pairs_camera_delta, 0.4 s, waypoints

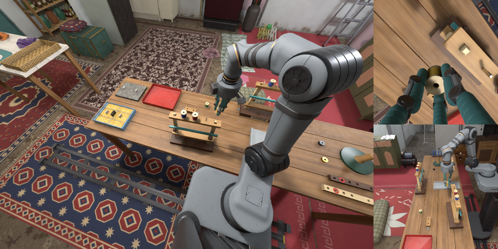R 170 -75 681, -1 51 86, -29 82 -49, 27. Base. Camera 854, 0 -52 -86

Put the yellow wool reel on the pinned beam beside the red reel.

position x=-58 y=+15 z=-56 rotation rx=-0.5 ry=+4.9 rz=+8.9 grip=-8 | base forward=+0 left=+0 turn_left=+0.0
